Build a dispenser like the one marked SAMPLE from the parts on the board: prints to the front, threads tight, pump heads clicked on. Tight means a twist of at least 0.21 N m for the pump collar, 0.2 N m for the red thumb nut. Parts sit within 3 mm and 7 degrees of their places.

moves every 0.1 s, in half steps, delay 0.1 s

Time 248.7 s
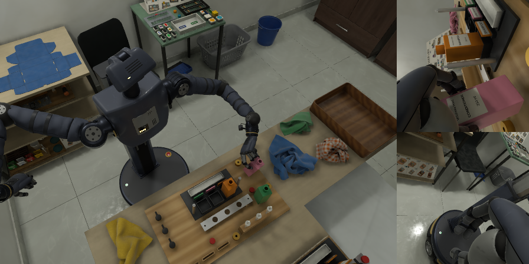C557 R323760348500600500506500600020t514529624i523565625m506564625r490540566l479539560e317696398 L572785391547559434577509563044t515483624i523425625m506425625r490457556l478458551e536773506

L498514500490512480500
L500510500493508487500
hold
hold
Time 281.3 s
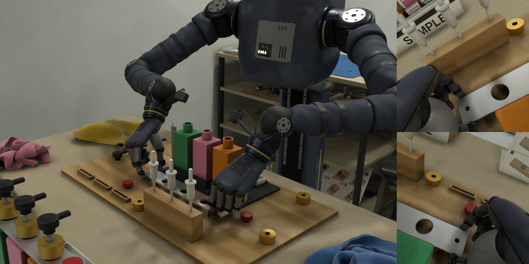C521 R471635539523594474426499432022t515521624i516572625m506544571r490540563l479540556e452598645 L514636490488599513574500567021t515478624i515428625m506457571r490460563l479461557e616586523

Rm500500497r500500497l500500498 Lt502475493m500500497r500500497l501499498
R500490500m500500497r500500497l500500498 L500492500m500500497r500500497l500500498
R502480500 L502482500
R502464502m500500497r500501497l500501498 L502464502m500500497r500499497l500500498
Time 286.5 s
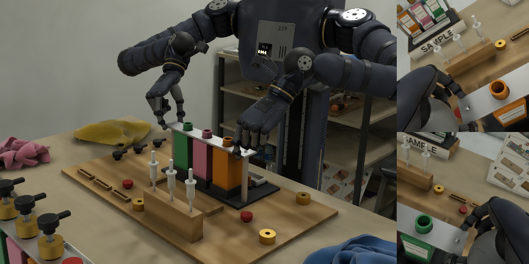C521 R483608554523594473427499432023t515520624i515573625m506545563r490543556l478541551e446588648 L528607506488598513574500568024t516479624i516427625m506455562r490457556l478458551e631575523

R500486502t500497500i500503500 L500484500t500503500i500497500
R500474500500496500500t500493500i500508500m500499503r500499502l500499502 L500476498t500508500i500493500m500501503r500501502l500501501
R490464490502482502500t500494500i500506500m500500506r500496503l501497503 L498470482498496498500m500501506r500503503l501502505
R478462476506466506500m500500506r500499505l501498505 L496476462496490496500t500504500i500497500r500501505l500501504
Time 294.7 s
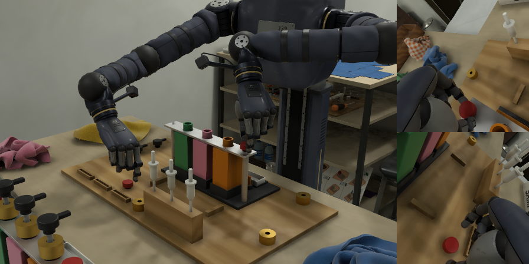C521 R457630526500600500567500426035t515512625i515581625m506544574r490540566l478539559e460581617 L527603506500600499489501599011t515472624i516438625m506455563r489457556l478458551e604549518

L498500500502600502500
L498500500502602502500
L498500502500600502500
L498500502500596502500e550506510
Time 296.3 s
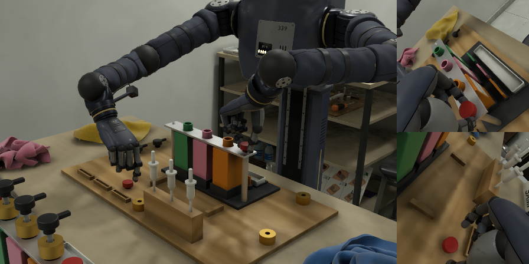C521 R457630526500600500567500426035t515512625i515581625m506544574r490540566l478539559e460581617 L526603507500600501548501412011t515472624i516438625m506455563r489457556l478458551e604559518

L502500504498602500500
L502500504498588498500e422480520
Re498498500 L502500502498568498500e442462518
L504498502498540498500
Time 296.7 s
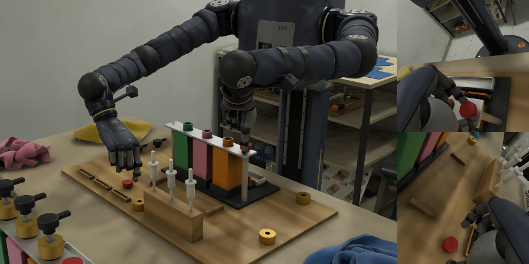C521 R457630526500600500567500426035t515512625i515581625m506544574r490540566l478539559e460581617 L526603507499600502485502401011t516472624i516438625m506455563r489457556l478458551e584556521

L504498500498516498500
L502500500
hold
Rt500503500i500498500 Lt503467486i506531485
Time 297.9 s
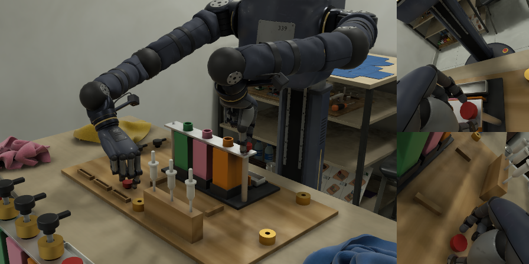C521 R457635527500600500567500426023t516520625i515572625m506544574r490540566l478539559e461584617 L526603507501600501467501406018t517477624i515433625m506455563r489457556l478458551e581553522

R500500500t499505500i499495500 L506474500500488500500t499500500m500500506l500501503e514482496
Rt500505500i500495500 L512474500500472500500m500500506r500499503e536488490
Rt500505500i500494500 L524476498500452500500r500500502l500500502e564490482
Rt500504499i500496499 L534476496500438502500r500500502e588490478
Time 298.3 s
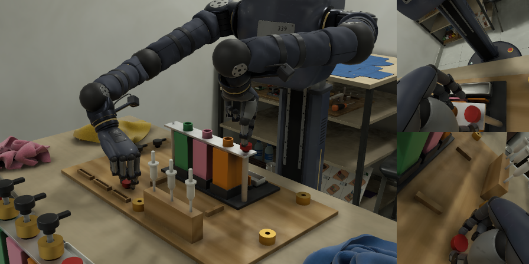C521 R457636527500600500567500426015t515525625i515566626m506544574r490540566l478539559e461584617 L527599507501600500473501404026t515482624i515425625m506457571r490460563l478460556e585550521

Rt502518495i503482494m500500498r500500498l500501499 L540478494500430502500e604490482
Rt504532487i506470486m500500497r500500497l501500497 L540480496502426500500r500500501l501500501
Rt504538483i507464481m500500497r500500497l501501497 L540480496502426500500l501500501
Rt504536484i507466482m500500497r500500497 L540482496500428500500
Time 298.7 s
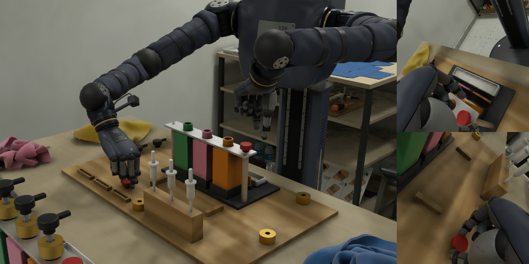C521 R457636527500600500567500426011t515527624i515563625m506544573r490540565l478539559e461584617 L534594506500600500519500402026t515482624i515425625m506457574r490459565l478460558e606548518

Rt502528489i505471487m500500497r500500497l501501498 L542484496500428500500l500501501e610490514
Rt501520493i503479492m500500497r500500497l500500498 L542486496500428502500
Rt501517495i502482494m500500497r500500497l500500498 L542484496500428502500
Rt503518495m500500497r500500497l500500498 L542486496500426500500
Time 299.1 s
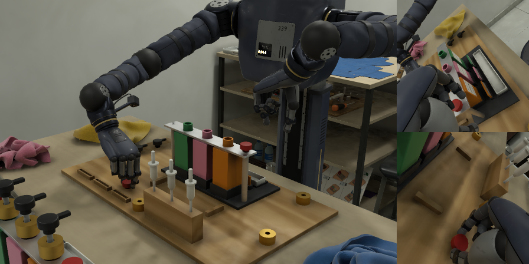C521 R457636527500600500567500426010t514528624i516563625m506544568r490540561l479540555e461584617 L544590505500600500571500430026t515482624i515425625m506457574r490459566l478461559e628547520

Rm500500497l500501498 L542486496500426500500
Rm500500497r500501498l500501498 L542486496500428500500
L544488496500428500500
L544490496500428500500
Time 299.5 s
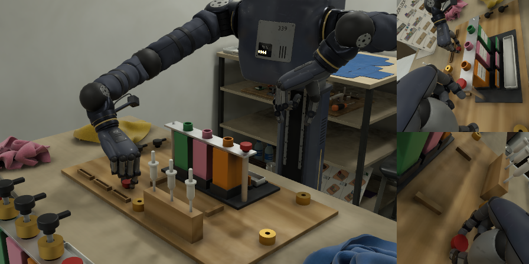C521 R457636527500600500567500426011t515528624i515563625m507544564r490540558l479541552e461584617 L553587504500600500597500477026t515482624i515425625m506457574r490459566l478461559e647547527

Rm500501499r499501499l500501499 L542492496502428500500e558502538
L542494496502428500500
L538496496500434500500
Rr500502499 L534500496500444498500
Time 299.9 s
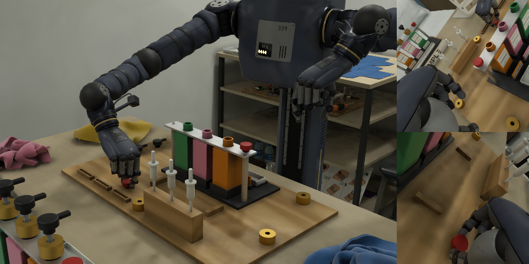C521 R457636527500600500567500426011t515528624i515563625m507545563r490542557l478542551e461584617 L561585503499600500597501523026t515482624i515425625m506457574r490459566l478461559e660548535

L522504496500458498500
L514508498500470500500
L506506500500484500500
hold
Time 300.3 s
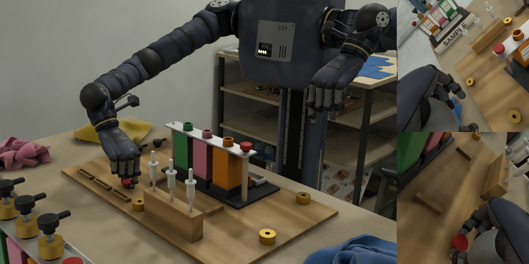C521 R457636527500600500567500426011t515528624i515563625m507545563r490543556l478542551e461584617 L567586502499600500581501559026t515482624i515425625m506457574r490459566l478461559e664550538

hold
R500488500500498500500
R500476502500494500500
R504460506498480500500
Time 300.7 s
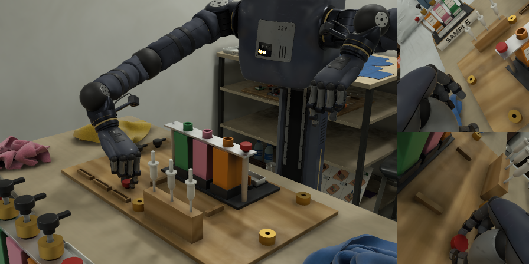C521 R457635527500600500568500426011t516528624i515563625m507545563r490543556l478542551e461583617 L568586502500600500580500561026t515482624i515425625m506457574r490459566l478461559e664550538

R512448512500462500500
R524432522500442500500t501520494i503480493
R532422532500428500500 L502500500
R540420540500422498500t502524492i504476491
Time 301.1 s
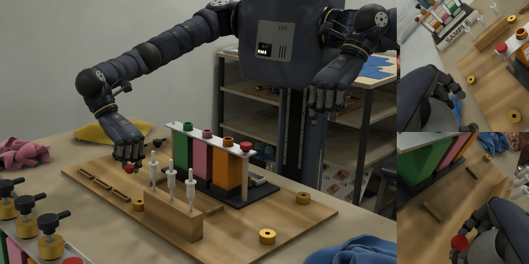C521 R460625529500600499584500446011t515528624i515563625m507545563r490543556l478542551e461577614 L568586503500600500580500560026t515482624i515425625m506457574r490459566l478461559e664550538

R544424546502420498500t503528490i505473489 L500500500500498500500
R550430550502420500500t503532487i506470486e508460482
R552434552502422500500t504535485i507467483e498454492
R554442558502422498500t504538483i507464481e490450500 L500498502
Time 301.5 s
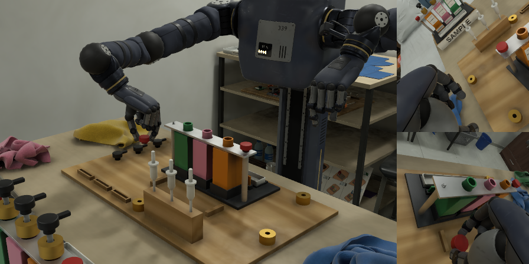C521 R468610537501600499600499494011t515528624i515563625m507545563r490543556l478542551e463569609 L568586502500600500579500561026t515482624i515425625m506457574r490459566l478461559e664550538

R556450560502422498500e490450502
R552472556504432498500e492456504
R544494546504446498500i507464481e492466506
R528514530502464498500e496484502
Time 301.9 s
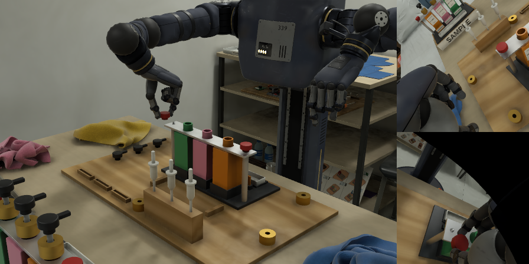C521 R480598550501600500585499553010t514529624i516563625m507545563r490543556l478542551e461559610 L568586503500600500579500561026t515482624i515425625m506457574r490459566l478461559e664550538

R512520514502480500500e500494498
R504514504502492500500t505535485i507467483
Rt504527490i505474489m500501499r500500499
Rt503519494i503481493l500500499
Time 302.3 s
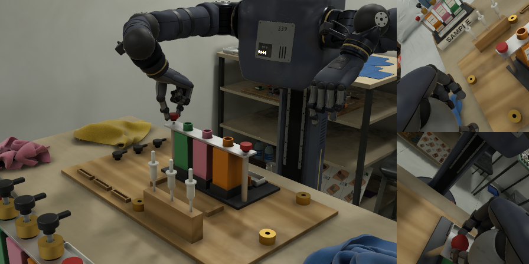C521 R484601554501600501574499567010t514528624i515563625m507545563r490543556l478542551e461556610 L568586503500600500579500561026t515482624i515425625m506457574r490459566l478461559e664551538

Rt502518495i503482494m500500499
hold
R498504502500500498500l500500501
R498506502e496496502
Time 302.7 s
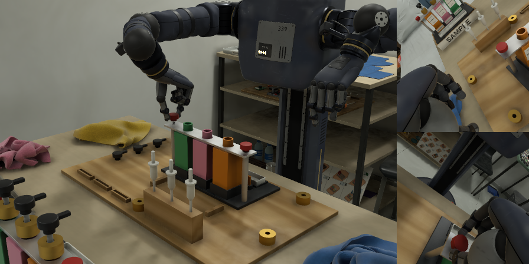C521 R484601554501600501574498567012t515527624i515563625m507545562r490543555l478542550e461557610 L568586503500600500579500561026t515482624i515425625m506457574r490459566l478461559e664550538

R500506502500500498500e496494502
R500504500e498492500
R500506500e500498500
R500504500e500500500
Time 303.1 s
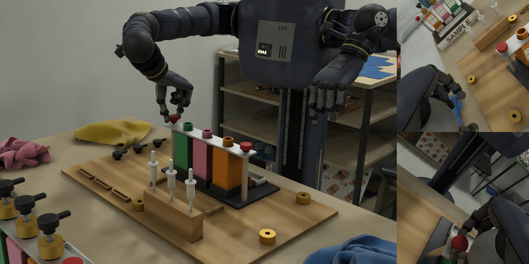C521 R484603554503600501574497567012t515527625i515563625m507545562r490543555l478542551e460556611 L568586503500600500579500561026t515482624i515425625m506457574r490459566l478461559e664550538

Re498502502
Rt503523493i504478492m500500501r500500501l501500500
Rt503526491i505475490
Rt503530488i505471487
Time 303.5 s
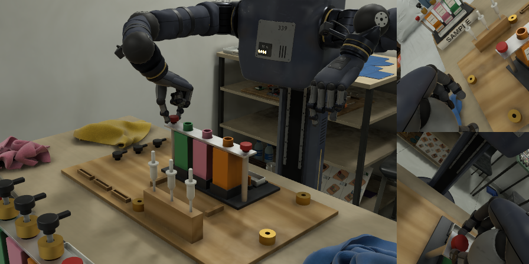C521 R484603554503600501574497567011t515528624i515563625m507545562r490543555l478542551e460556611 L568586503500600500579500561026t515482624i515425625m506457574r490459566l478461559e664550538

R498502502500502500500t505535485i501468483
R502502502500514498500t507538482i497469482
R508500498498532498500t510537483
R508500494498552500500i505468483e466500536
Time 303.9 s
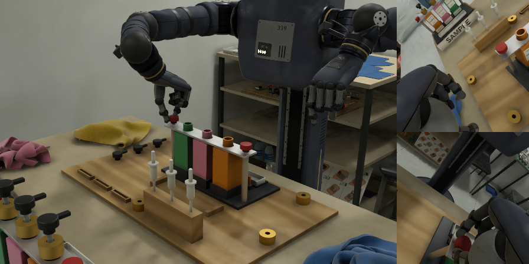C521 R483603555503600501577497564007t513530624i518559625m507545562r490543556l478542551e459556612 L567586503500600500579500561026t515482624i515425625m506457574r490459566l478461559e664550538

R506500496500570500500e456498554
R504500496500588500500
R502500496498602498500t502535484i507467482
R500500496498610498500e444496598
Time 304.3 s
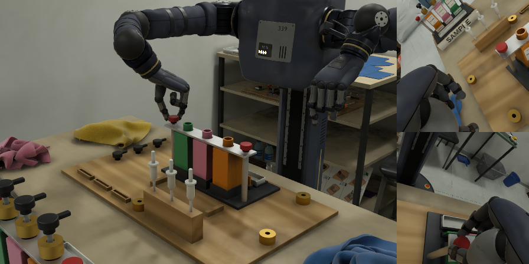C521 R484603555502600500595498530006t520531624i516560625m507545562r490543556l478542551e451556623 L568586503500600500579500561026t515482624i515425625m506457574r490459566l478461559e664550538

R500498496498610498500t498534484
R496498494498604500500t496530485i507466481e468470582 L500502498
R494498494498598500500t496516491e480452564
R492496494496588500500i506472484e490440548
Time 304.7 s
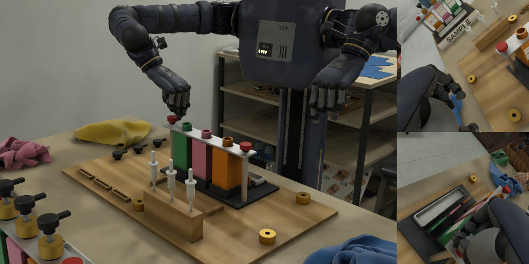C521 R486603555501600499585498447000t524550618i517553623m507545562r490543556l478542551e442554641 L568586503500600500579501561026t515482624i515425625m506457574r490459566l478461559e664550539

R490496496496574500500t491490507i499504503m499498512r500497510l501497509e498444530
R490496496496544500500i499504503e500466518
Rt491494505i500501502
Rt495500500i500497499
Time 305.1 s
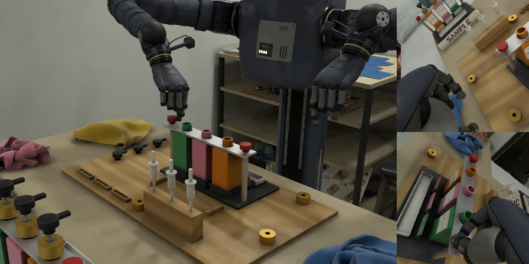C521 R487603555500600498551498414000t523546621i517554625m506543569r490541562l479540556e441543648 L568586503499600500579501561026t515482624i515425625m506457574r490459566l478461559e664550539

R490502496500502500500t498517492i502483492m500500498r500500498l500500498
Rt501531484i506469483m501500497r500500497
Rt502535480i508465479m501500497r500500497l501500497
R496502500500500500500m500500497r500500497l501501497
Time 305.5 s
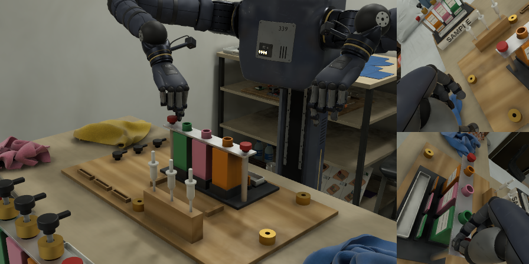C521 R487603555501600497548497412000t519545623i516553625m506543572r490540564l479539558e441543648 L568586503499600500579501561026t515482624i515425625m506457574r490459566l478461559e664550538

Rm500500497r500500497
Ri508465478m500500497r500500497l500500498
Rm500500497r500500497l500500498
Rm500500497l500500498
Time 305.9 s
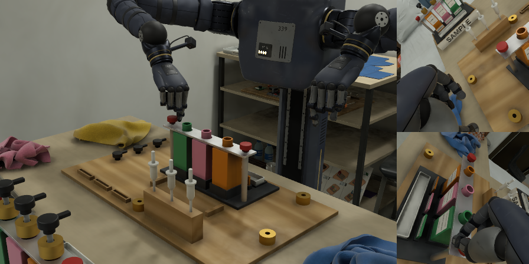C521 R487603555501600497548497412000t521547623i516554625m506543569r490540560l479540555e441543648 L568586502500600500579500561026t515482624i515425625m506457574r490459566l478461559e664550538

Rr500500498
R498500500t499524486i506471484m500500499r500501500
R500500502t496506496i502488494m500500502r500500503l501499502
R500496502t495489501i500504499m500500507r500500504l500499505
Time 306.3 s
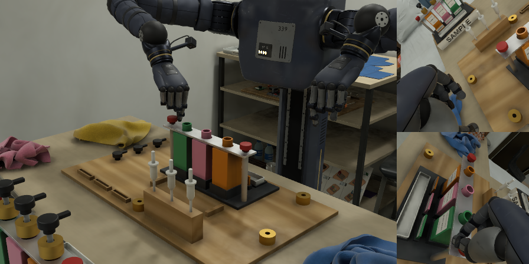C521 R487603555501600497548497412000t520547623i516554625m506544566r491540558l479540553e441543648 L568586503500600500579500561026t515482624i515425625m506457574r490459566l478461559e664550538

R502490502t495487502i499507501r500500507
R502482502m500500505r499501504l500500503
R502476502t498494501i499504501r499500503l500500502
R500480500
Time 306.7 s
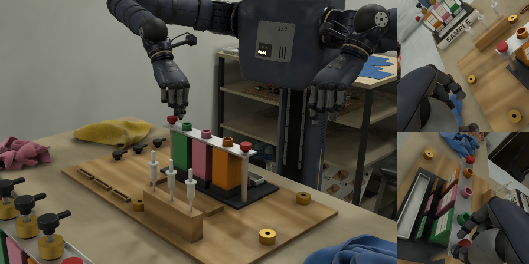C521 R487601555501600497548497412002t516535624i516560626m507543573r490540565l479539558e441542648 L568586502500600500579500561026t515482624i515425625m506457574r490459566l478461559e664551538

Rr500500501l500500501
hold
hold
Rt500493500i500507500 L488494502500484500500t500498500i500501500
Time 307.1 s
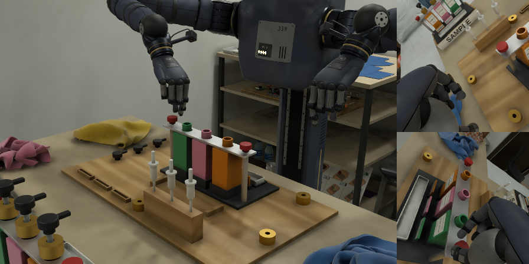C521 R487599555501600497548497412004t515533624i515561625m507543574r490540566l478539559e441541648 L568586502500600500579500561026t515482624i515425625m506457574r490459566l478461559e664550538

R502498500t500488500i500512500 L472492504500466500500t500491499i500508499m500500499r500500499l501500499
R500496500t500490500 L452496506500446500500t500497500i500502500m500500501r500501500l501500500
R498494500 L438504506500430498500t501491499i501509499m500500499r500500499
R498488500 L432510506500424498500t500503500i500498500m500500501r500500501l500500501
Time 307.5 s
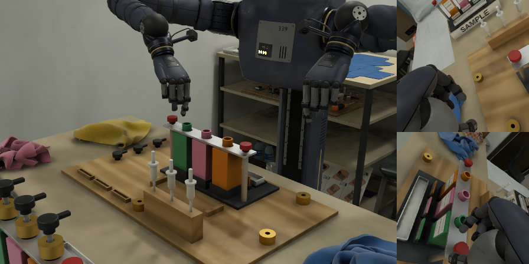C521 R488598555501600497548497412020t515522624i516572625m507543574r490540566l478539559e441541648 L561585503500600500558500582018t515476624i515429625m506457574r490460565l479461559e658547534

R498480500500498500500 L432514506500422500500e376456448
R498480500500484500500 L434518508498422500500e366462456
R498488500500464500500 L434518508498422500500e360472465
R496498498502444500500 L434524508500422500500e356482477
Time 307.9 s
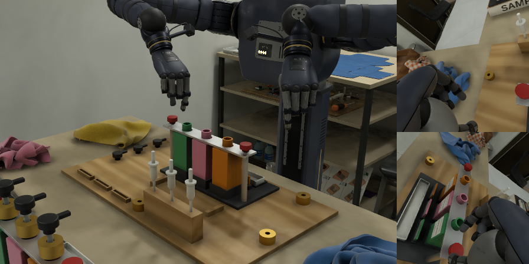C521 R487595555500600497552497415022t515521624i516572625m507543574r490540566l478539559e441541648 L548588504500600500512500599021t515478624i515428625m506457574r490460566l479461560e633539523

R492504496502430500500 L434526506500422500500e360482491
R494506494500424500500 L436528506500422500500e362466510
R496506496500422500500 L440528506500424500500e368456526
R496506498500420502500 L452530506500436500500e394480524
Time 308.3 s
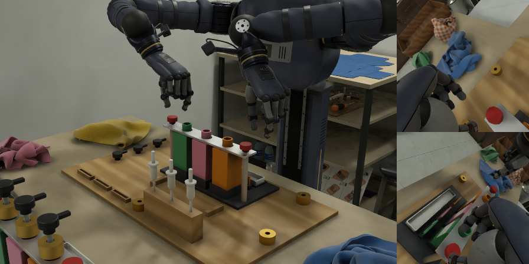C521 R486595554502600499589498454022t515521624i516572625m507543574r490540566l478539559e442548641 L533595506500600500450500586022t515479624i515428625m506457574r490460566l479461560e603534521

R496506498500420502500 L466534504500452500500e422500518
R496506496500422502500 L486536500500474500500e456500512
R498508494500422502500 L496532500e480502506
R498508496500422502500 L502518500
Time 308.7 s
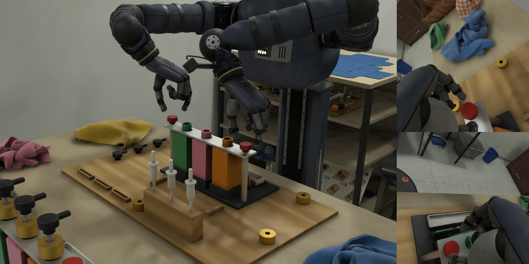C521 R485597554502600499599498510022t515521624i516572625m507543574r490540566l478539559e448552627 L527602506500600500427500568022t515479624i515428625m506457574r490460566l479461560e585531525

R496508498500424504500
R496512500500436504500
R498516500500450502500e532500462
R498524500500472502500e518498480
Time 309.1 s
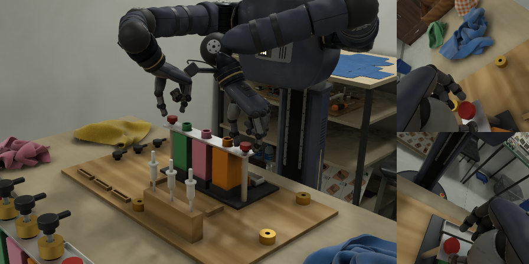C521 R484599553501600500582499557022t515521624i516572625m507543574r490540566l478539559e458553614 L527603506500600500427500568022t515479624i515428625m506457574r490460566l479461560e585532525

R498528500e506504492
R500520500e500510500
hold
R500500500
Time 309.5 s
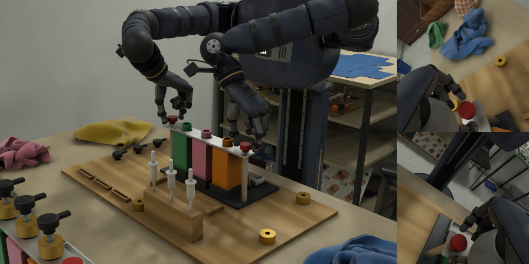C521 R484603553501600500577500564022t515521624i516572625m507543574r490540566l478539559e460554611 L527603507500600500427500568022t515479624i515428625m506457574r490460566l479461560e585532525

L500502502
Rt500505500i499496500 Lt500496500i500503500
R500498500500502500500i499495500
R500498500502504502500t500505500i500495500 L500498500500504500500t500496500i500503500
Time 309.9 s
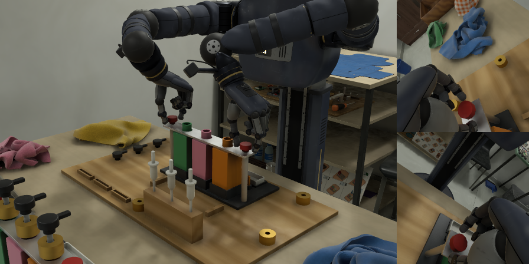C521 R484603553500600500577500564020t515522624i515572625m507543574r490540566l478539559e460554611 L527603507500600500427500568021t515478624i515428625m506457574r490460566l479461560e584531525

R500498500500504502500t500505500i500494500 Lt500497500i500503500
R502500502500504500500t500499500i500494500 L500498500500504500500t500497500i500503500
R502500502500504500500i500494500 L500500502500506500500t500497500i500504500
R500500502500506500500t501508498i501493498 Lt500497500
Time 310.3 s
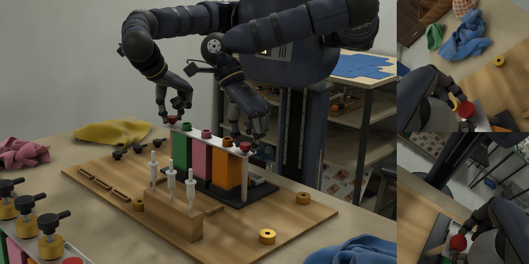C521 R484603553500600500579500561014t515525625i515564626m507543574r490540566l478539559e460554612 L527603507500600500429500570014t515473624i516433625m506457574r490460566l479461560e585531525

R500500500500506500500t502525493i503481493m500500498r500500498l501501498 L500500500500504500500t499497500i499499500
R500500500500508500500t504538485i506469485m500500497r500500497 L500500500500508500500t500494499i500506499
R500498500500522500500t505540482i507466482m500500497r500500497l501501497 L502500500500522500500t502480493i503521493m500500497r500500497l500499498
R500498500500542500500t505540482i507465481m500500497r500500497 L502500500500542500500t504467486i506533485l501500497
